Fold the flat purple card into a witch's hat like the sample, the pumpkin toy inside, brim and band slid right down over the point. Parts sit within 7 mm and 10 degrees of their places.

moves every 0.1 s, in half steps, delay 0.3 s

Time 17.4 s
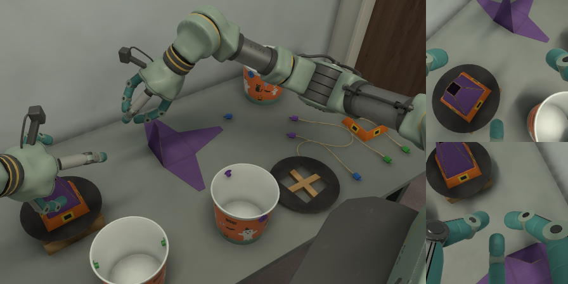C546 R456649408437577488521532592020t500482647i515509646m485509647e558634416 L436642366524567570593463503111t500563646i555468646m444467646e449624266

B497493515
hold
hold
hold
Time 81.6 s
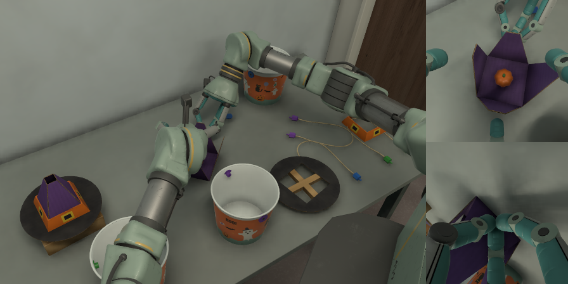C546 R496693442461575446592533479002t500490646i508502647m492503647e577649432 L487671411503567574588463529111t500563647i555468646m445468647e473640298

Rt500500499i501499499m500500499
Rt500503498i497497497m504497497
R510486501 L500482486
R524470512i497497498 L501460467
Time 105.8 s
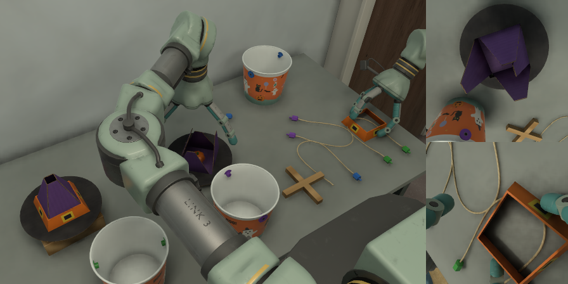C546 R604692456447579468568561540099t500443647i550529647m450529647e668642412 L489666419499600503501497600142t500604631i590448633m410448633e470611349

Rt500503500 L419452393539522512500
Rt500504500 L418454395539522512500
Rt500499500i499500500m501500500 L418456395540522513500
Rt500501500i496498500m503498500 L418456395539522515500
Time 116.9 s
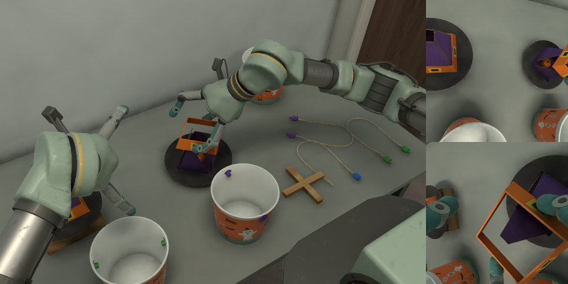C546 R490662415440579512577562484091t500448647i547526647m453526647e590639420 L448644372492574567542442570142t500604631i590448633m410448633e439619266

R504522504513500498500e500486503
R506524514500500500500e510500504 L503496500
R508528524487500502500
R508534524480500503500
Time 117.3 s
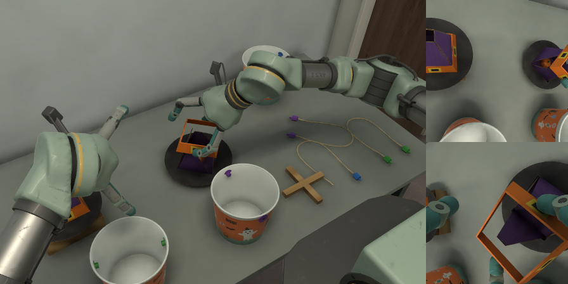C546 R489663414442579521579561491091t500448647i547526647m453526647e589633421 L448644372492574567542442570142t500604631i590448633m410448633e439619266

R505538524479500505500
R502542521482500505500
R502544518486500503500
R500544517
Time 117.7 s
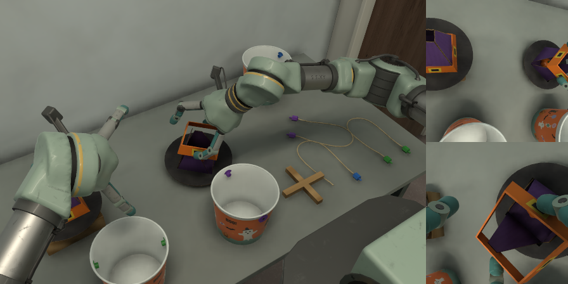C546 R490668417442579520579561490091t500448647i547526647m453526647e591635422 L448644372492574567542442570142t500604631i590448633m410448633e439619266

R500540514496500502500
R500532511496500502500
R502520507
hold
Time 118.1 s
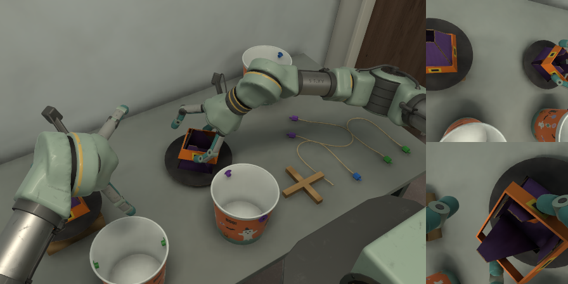C546 R490675419441579513578561485091t500448647i547526647m453526647e594641421 L448644372492574567542442570142t500604631i590448633m410448633e439619266

hold
hold
hold
hold
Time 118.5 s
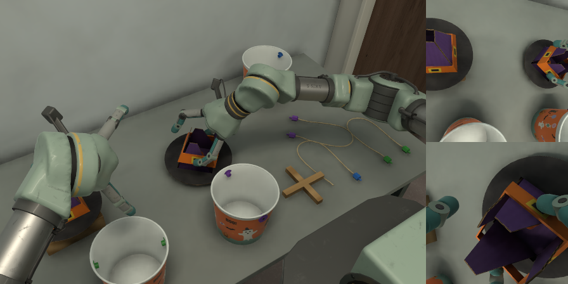C546 R489680421440579511578561484091t500448647i547526647m453526647e594644420 L448644372492574567542442570142t500604631i590448633m410448633e439619266

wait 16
R501506501
R502516504
R500528508
R499534510
R499534510
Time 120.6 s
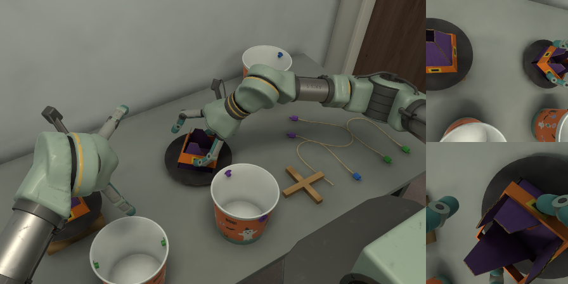C546 R489681422440579511578561484091t500448647i547526647m453527647e594645420 L448644372492574567542442570142t500604631i590448633m410448633e439619266

R499530510
R497520509
R499516507
hold
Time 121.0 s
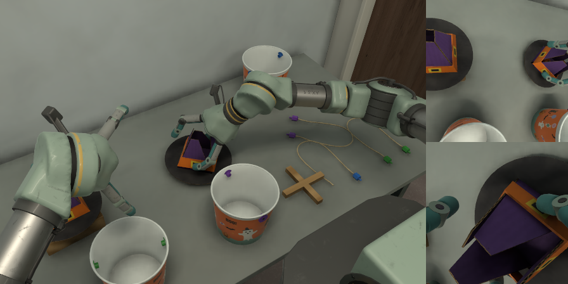C546 R489686423440579511578561484091t500448647i547526647m453526647e594648419 L448644372492574567542442570142t500604631i590448633m410448633e439619266

hold
hold
hold
hold
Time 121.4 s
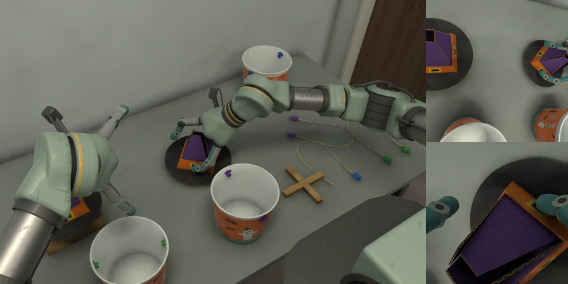C546 R488689425440579511578561484091t500448647i547526647m453526647e594649418 L448644372492574567542442570142t500604631i590448633m410448633e439619266

Rt500499500i499501500m501500500
Rt500493500i504503500m496503500
Rt500487500i509506500m491506500
Rt500487500i510507500m490507500
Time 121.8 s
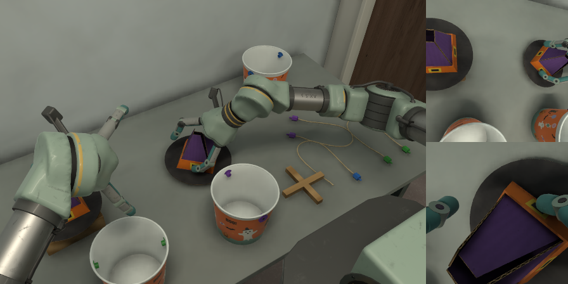C546 R488689425440579511578561484091t500448647i547526647m453526647e594650418 L448644372492574567542442570142t500604631i590448633m410448633e439619266

hold
hold
hold
hold
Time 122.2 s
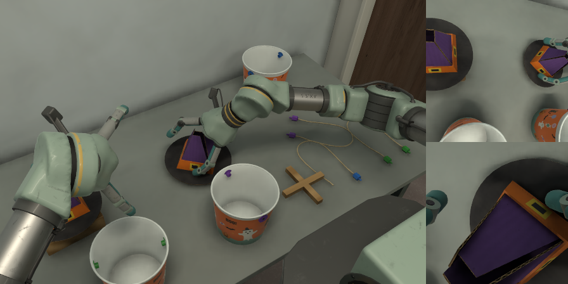C546 R488689425440579511578561484114t500435647i556532647m444532647e594650418 L448644372492574567542442570142t500604631i590448633m410448633e439619266

Ri502501500
hold
Ri502501499
hold
R503490500i501501499
R501478499i500501500
R501452499i499500501
R501422499
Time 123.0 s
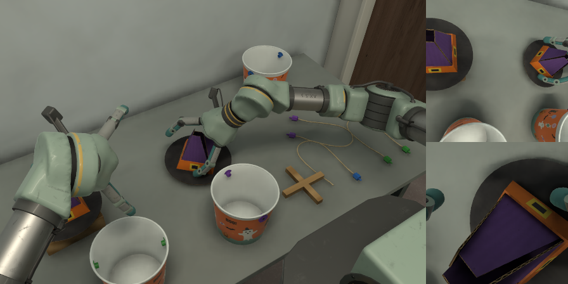C546 R488689425440579511578561484119t500433647i559534646m442534647e594650418 L448644372492574567542442570142t500604631i590448633m410448633e439619266

R504394498
R507376498
R523370497
R545374490
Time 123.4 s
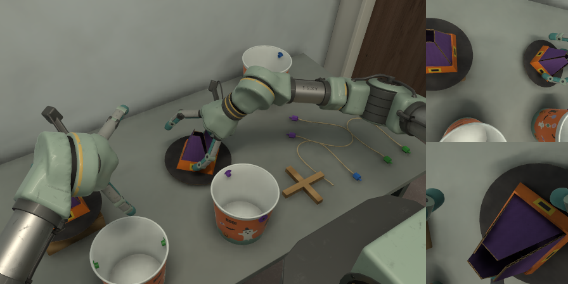C546 R488682425440579511578561484118t500433647i559534647m442534647e594646419 L448644372492574567542442570142t500604631i590448633m410448633e439619266

R563390488500498500500
R570412487
R558440489
R535466492
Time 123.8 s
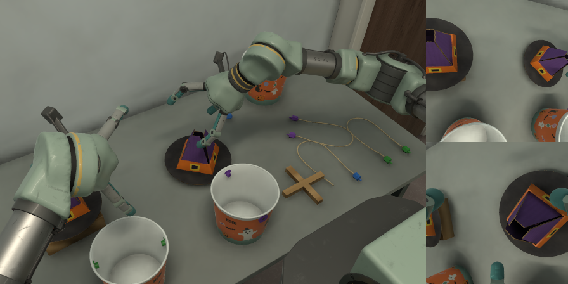C546 R492661424440579511578561484118t500433647i558534647m442534647e595633423 L448644372492574567542442570142t500604631i590448633m410448633e439619266

R515484495
hold
hold
hold
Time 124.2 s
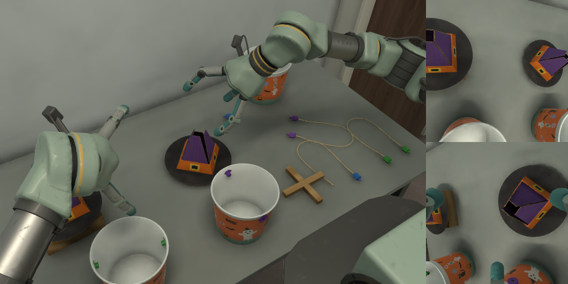C546 R500652422440579511578561485118t500433647i558534647m442534647e602626426 L449644372492574567542442570142t500604631i590448633m410448633e439619266

hold
hold
hold
hold
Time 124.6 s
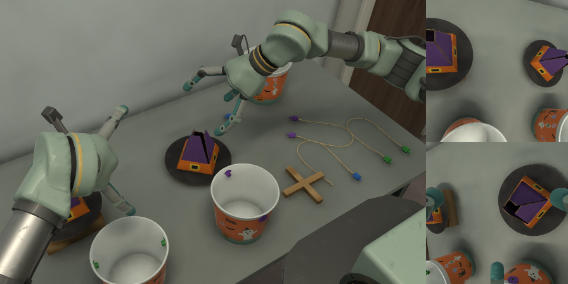C546 R500652422440579511578561485118t500433647i558534647m442534647e602626426 L448644372492574567542442570142t500604631i590448633m410448633e439619266

hold
hold
hold
hold
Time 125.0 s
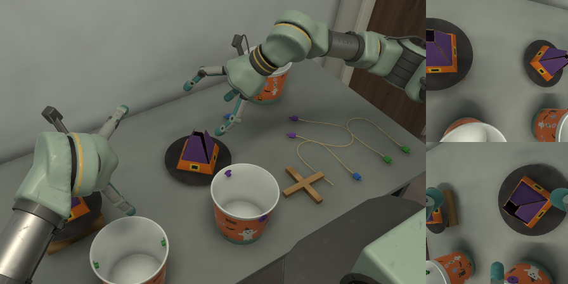C546 R500652422440579511578561485118t500433647i558534647m442534647e602626426 L448644372492574567542442570142t500604631i590448633m410448633e439619266

hold
hold
hold
hold
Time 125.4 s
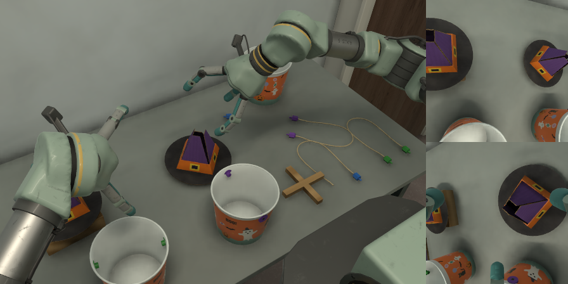C546 R500652422440579511578561485118t500433647i558534647m442534647e602626426 L448644372492574567542442570142t500604631i590448633m410448633e439619266

done
